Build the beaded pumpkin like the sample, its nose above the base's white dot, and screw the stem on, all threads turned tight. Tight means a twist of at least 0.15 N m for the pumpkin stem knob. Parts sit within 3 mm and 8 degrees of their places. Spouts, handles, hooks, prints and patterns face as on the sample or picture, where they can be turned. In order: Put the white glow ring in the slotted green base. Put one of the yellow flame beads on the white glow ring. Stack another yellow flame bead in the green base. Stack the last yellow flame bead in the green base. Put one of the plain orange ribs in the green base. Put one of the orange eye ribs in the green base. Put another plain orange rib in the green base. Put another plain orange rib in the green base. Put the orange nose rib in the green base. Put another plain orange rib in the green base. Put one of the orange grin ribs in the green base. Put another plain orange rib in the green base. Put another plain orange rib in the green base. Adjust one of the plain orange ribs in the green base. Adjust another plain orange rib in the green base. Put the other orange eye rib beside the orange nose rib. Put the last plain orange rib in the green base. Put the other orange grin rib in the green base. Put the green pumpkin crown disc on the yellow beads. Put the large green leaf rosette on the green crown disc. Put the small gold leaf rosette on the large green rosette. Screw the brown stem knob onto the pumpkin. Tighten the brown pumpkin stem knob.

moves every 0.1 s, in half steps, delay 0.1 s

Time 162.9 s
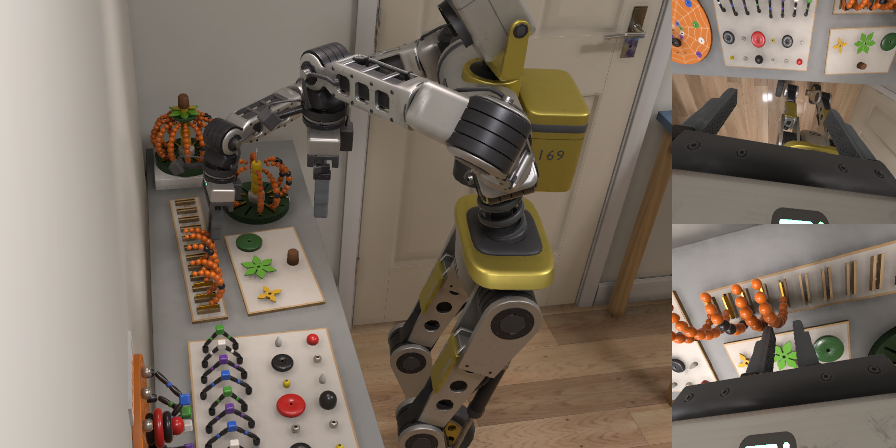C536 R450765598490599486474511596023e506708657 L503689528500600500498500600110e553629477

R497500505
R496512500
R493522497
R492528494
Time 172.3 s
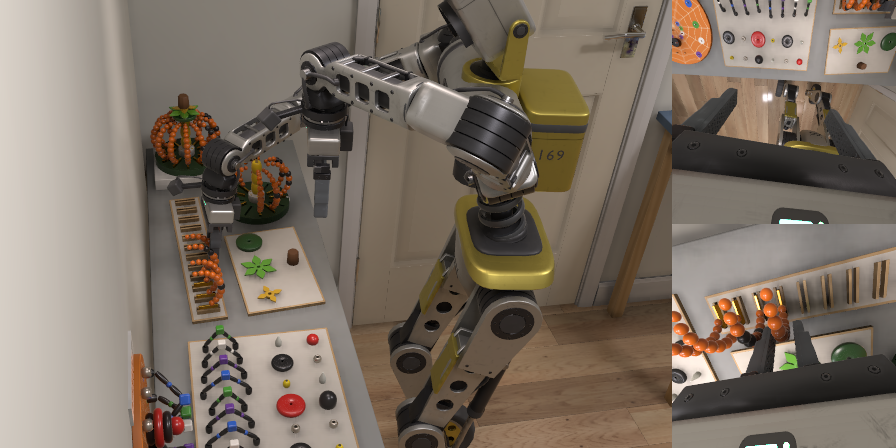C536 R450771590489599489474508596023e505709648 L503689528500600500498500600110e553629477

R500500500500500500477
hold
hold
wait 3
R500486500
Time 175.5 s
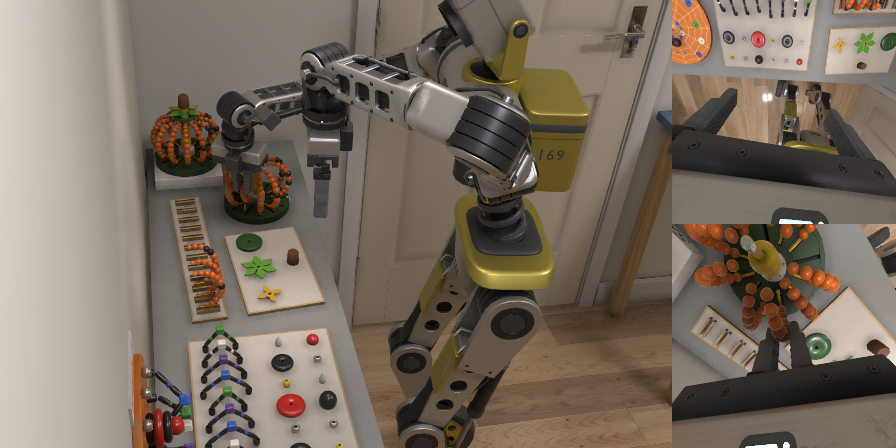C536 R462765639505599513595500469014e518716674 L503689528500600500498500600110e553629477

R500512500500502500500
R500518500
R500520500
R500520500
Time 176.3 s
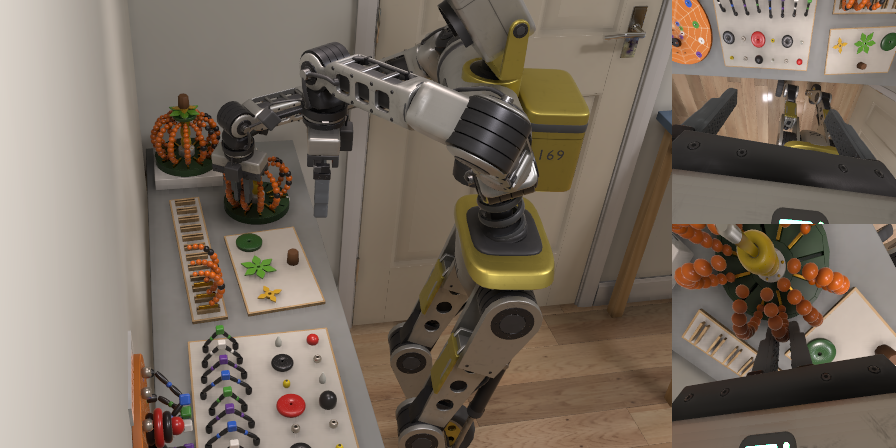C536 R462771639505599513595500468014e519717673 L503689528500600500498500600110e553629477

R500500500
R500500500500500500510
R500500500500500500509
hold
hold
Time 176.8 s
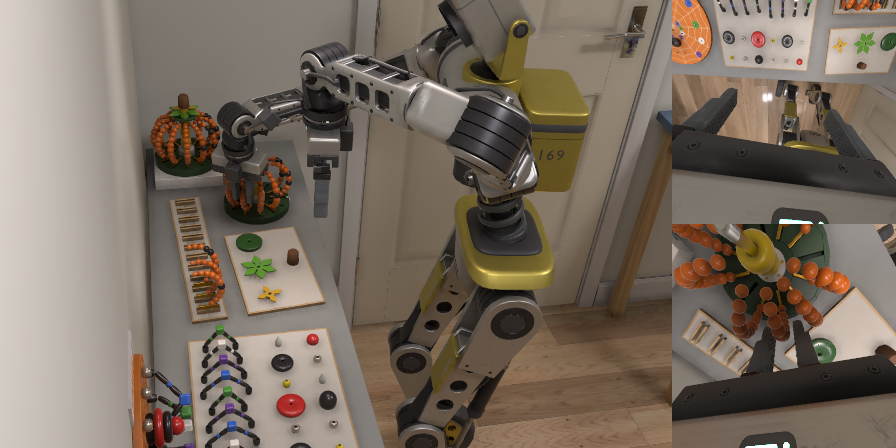C536 R462771639505599513595500468023e519717673 L503689528500600500498500600110e553629477

R500498500
R500486500
R500470500
R500450500
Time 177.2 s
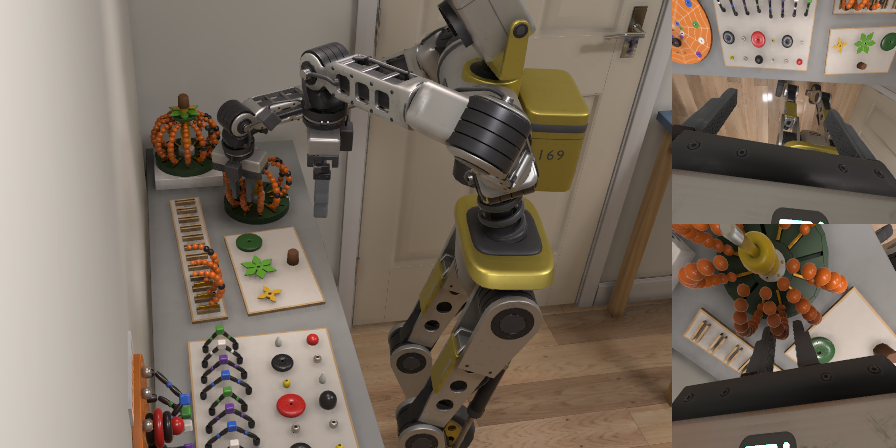C536 R462769639505599513595500468023e518717673 L503689528500600500498500600110e553629477

R499436502500494500500
R497442501500472500500
R497454503500448500500e491468520
R497468507501432498500e495466526
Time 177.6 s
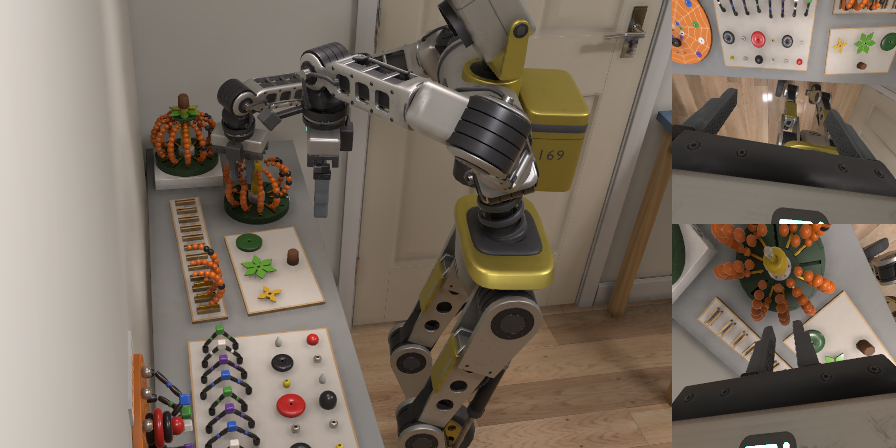C536 R462757639502599514598500482023e517713675 L503689528500600500498500600110e553629477

R494478513501426498500
R492486516499422497500
R492492518499420497500
R492496523501420498500
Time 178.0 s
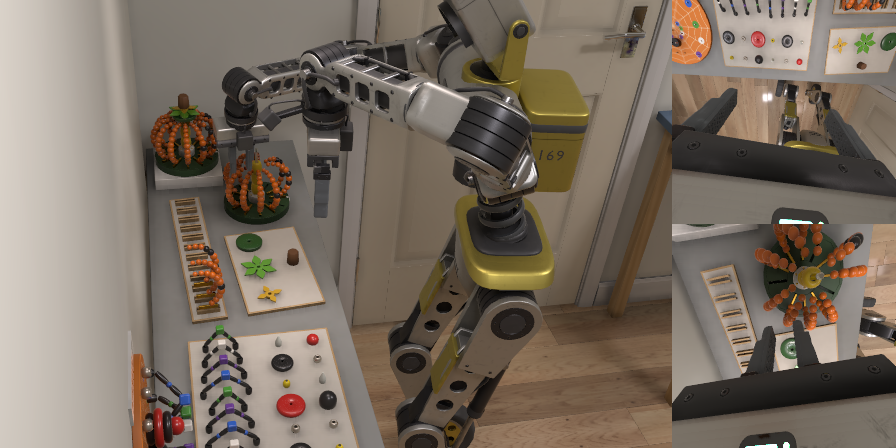C536 R460753642496599513593499537023e516707681 L503689528500600500498500600110e553629477

R492498523500420500500
R490498522500422500500
R492500523503422499500
R493500521502420501500
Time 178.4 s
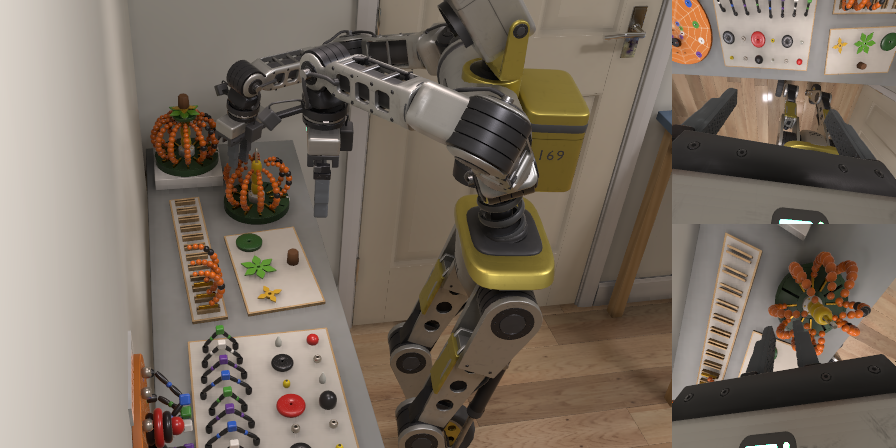C536 R459752646490599510562498578023e519703687 L503689528500600500498500600110e553629477

R493500521500420500500
R493500521501420498500
R492500523502420501500
R494500522502420501500
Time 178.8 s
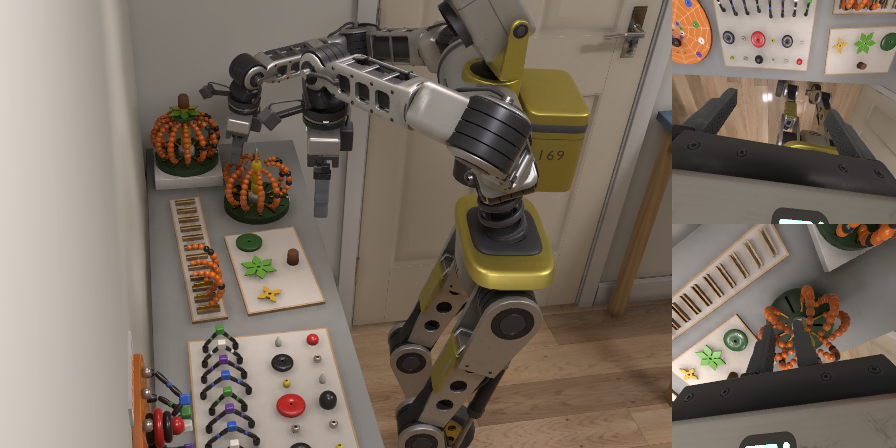C536 R457752651486599503499497600023e522700691 L503689528500600500498500600110e553629477

R496500522502420501500
R497502521502420501500
R496502522502420501500
R497500521500420500500
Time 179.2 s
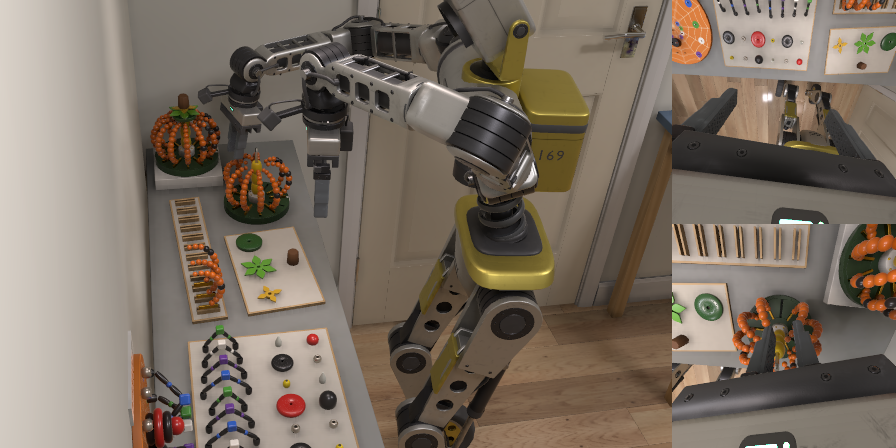C536 R456753656486599496443496582023e525698695 L503689528500600500498500600110e553629477

R496500522500420500500
R498500523501420503500
R499502522501420503500
R501502522502420501500
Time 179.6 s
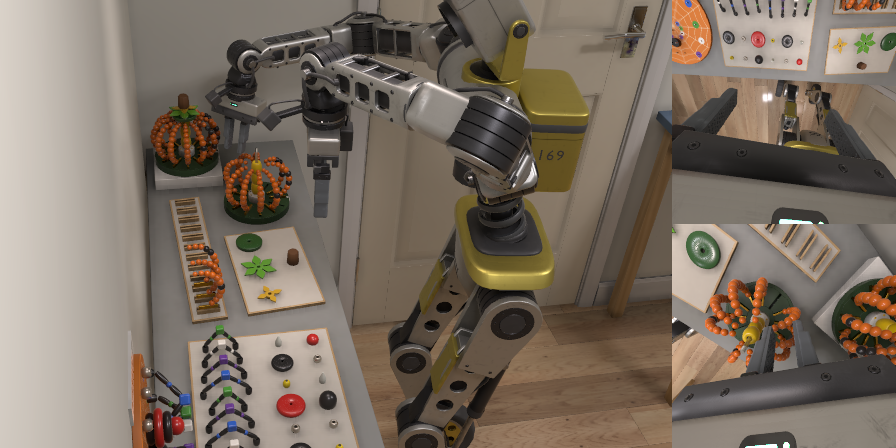C536 R455753661490599488407495536023e526696697 L503689528500600500498500600110e553629477

R501504522502420501500
R502504523499420502500
R502504523499420502500
R503506526499422502500
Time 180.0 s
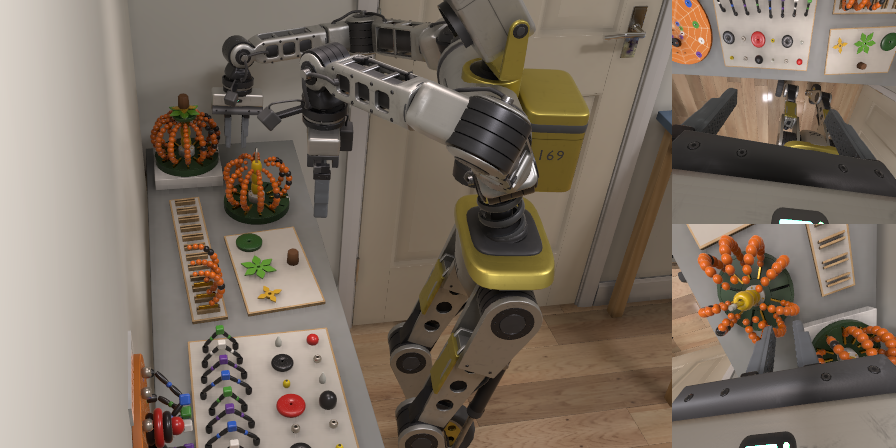C536 R455753666497599485403494478023e526695697 L503689528500600500498500600110e553629477

R505512527500426500500
R509516524502446501500
R508516517502470501500
R506512511500488500500
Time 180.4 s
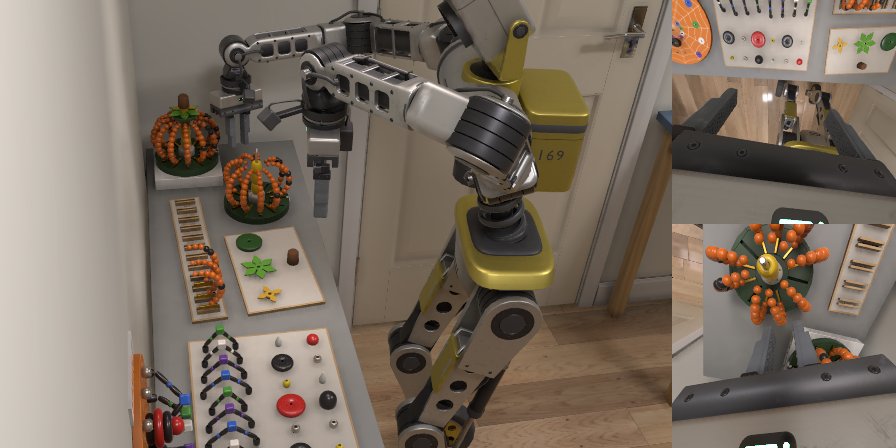C536 R457756671504599485423493436023e524695696 L503689528500600500498500600110e553629477

hold
hold
hold
R497512497
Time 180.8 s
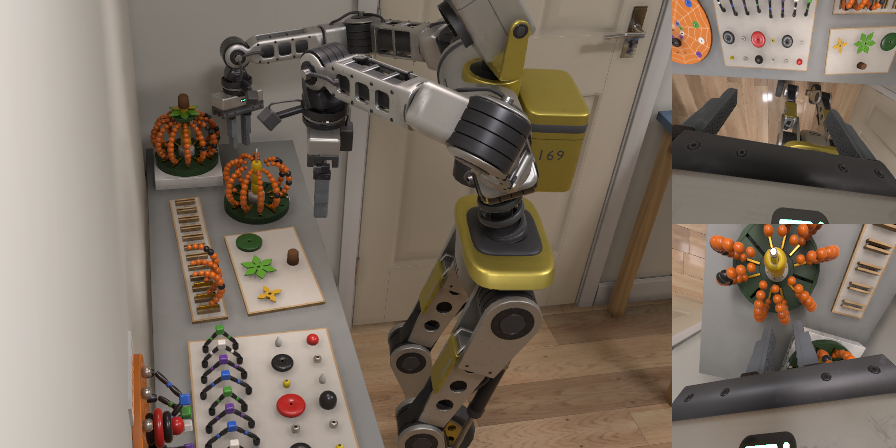C536 R457757672504599485425493434023e525696696 L503689528500600500498500600110e553629477

R495528496499500502500
R497546497
R498554499
R499546497503500497500
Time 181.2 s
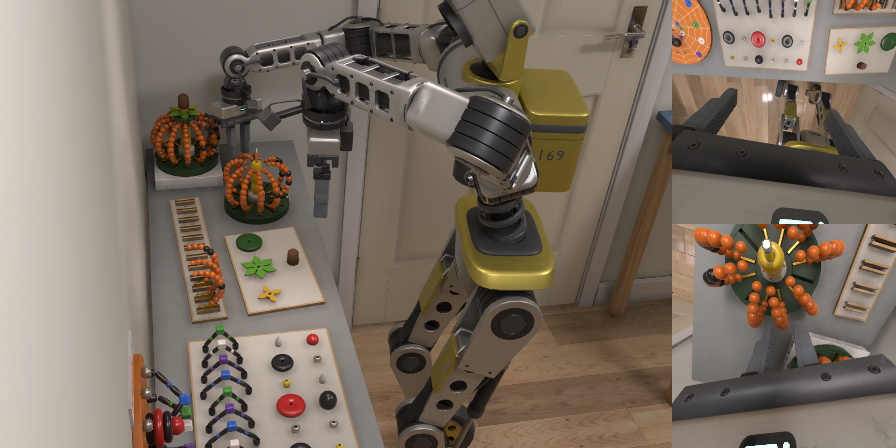C536 R456764671504599484425492434023e524698695 L503689528500600500498500600110e553629477

R496530498504500495500
R495520496505500494500
R497516497508500493500
hold
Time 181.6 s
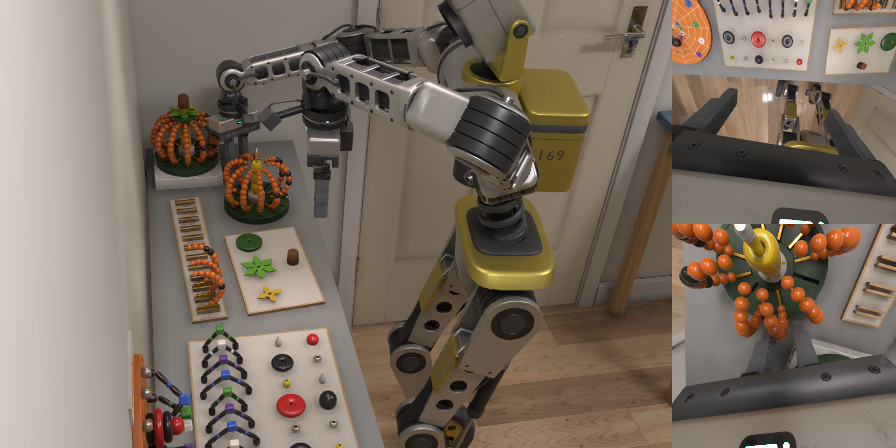C536 R456770671507599487425497434023e521701691 L503689528500600500498500600110e553629477

R498502499
R499500502500500500500
R500500500500500500477
hold
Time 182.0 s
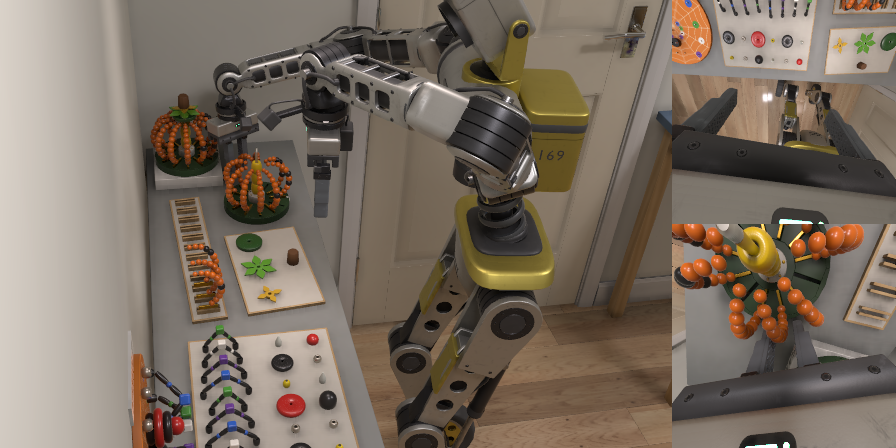C536 R456772670509599490425500434023e520701689 L503689528500600500498500600110e553629477

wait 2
R498498499
hold
R498496499
hold
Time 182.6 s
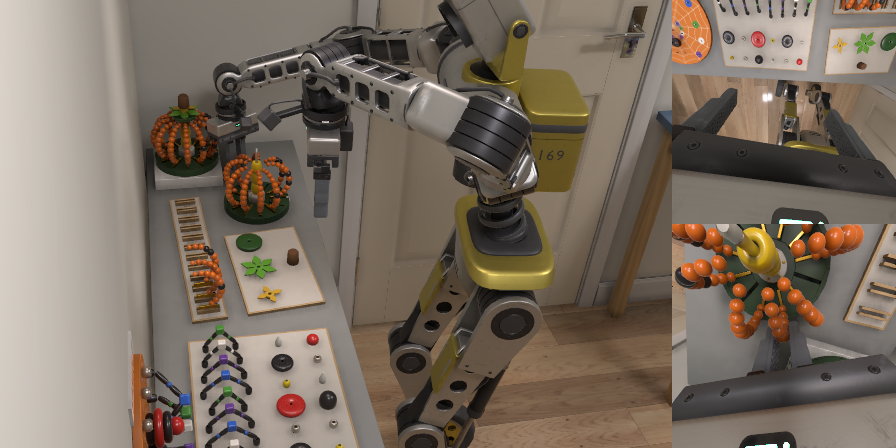C536 R456771670509599490425500434014e520701689 L503689528500600500498500600110e553629477

hold
hold
R500500500498500499510
R500500500498500499509
hold
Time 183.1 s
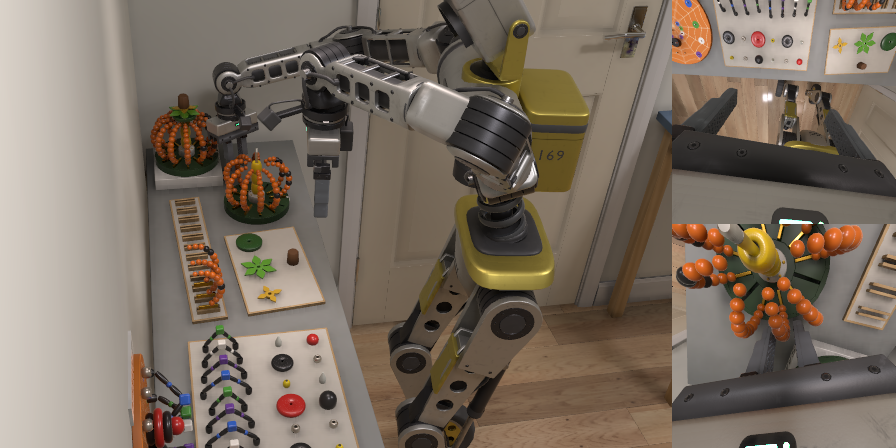C536 R455771670510599489425500434024e520701689 L503689528500600500498500600110e553629477

hold
R500494500
R500484500
R500466500
R500448500
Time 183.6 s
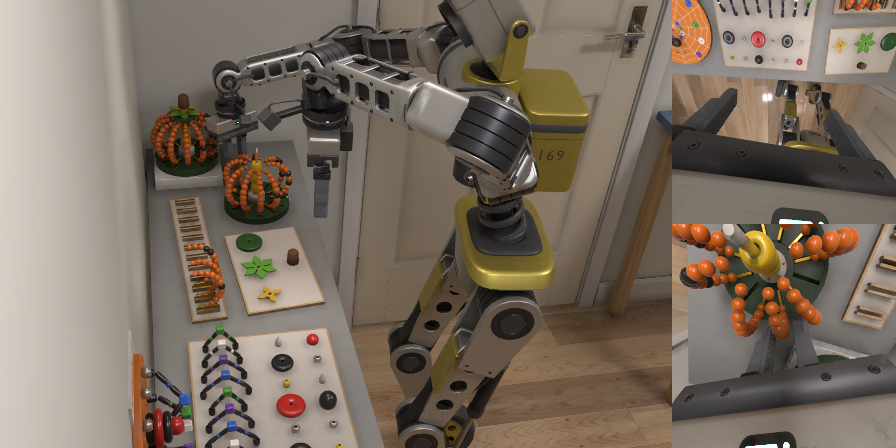C536 R455769670510599489425500434023e520700689 L503689528500600500498500600110e553629477

R502446501500502500500
R505458504500506500500
R512472508499520502500
R524482509497538505500
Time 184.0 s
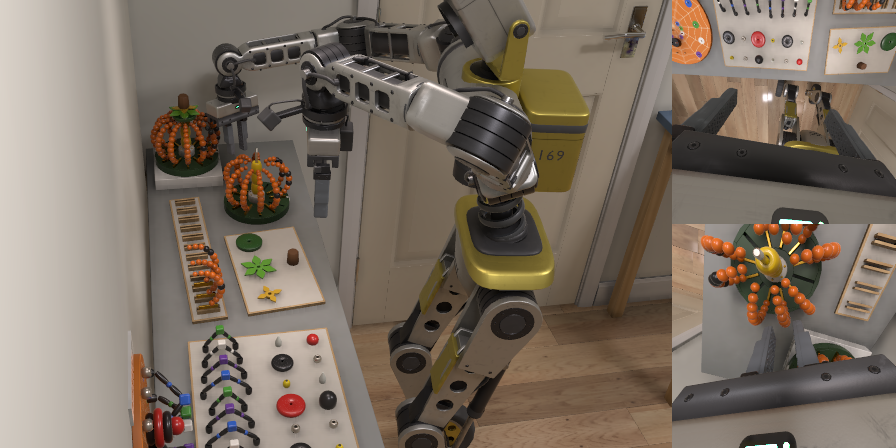C536 R456759671509599489424500435023e521696692 L503689528500600500498500600110e553629477

R534490513497552507500
R539496516495560506500
R534498513496550505500
R526504510499530502500
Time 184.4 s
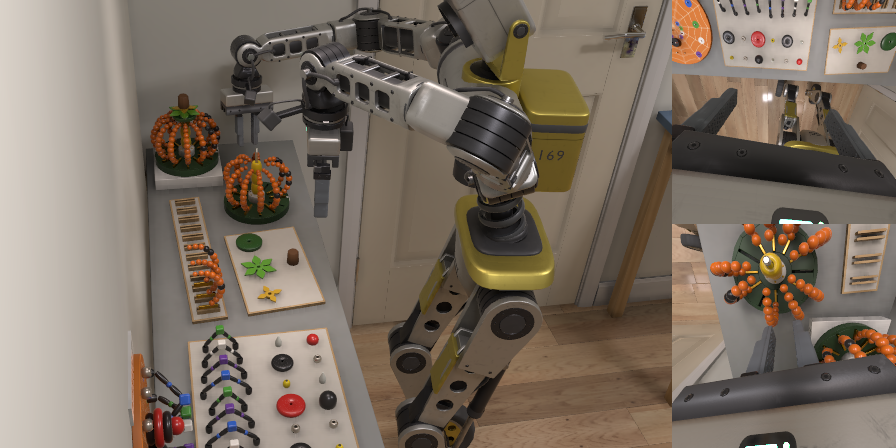C536 R462756673500599485406495466023e532695701 L503689528500600500498500600110e553629477

R515506507500512500500
R505504503500504500500
hold
hold
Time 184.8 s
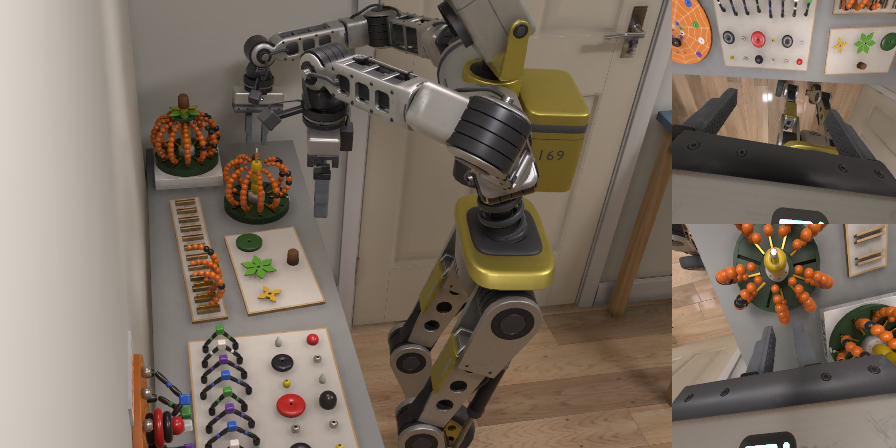C536 R466757675496599485402493480023e536694705 L503689528500600500498500600110e553629477

R496514500
R494528499499500502500
R496544498
R497552497500500500500
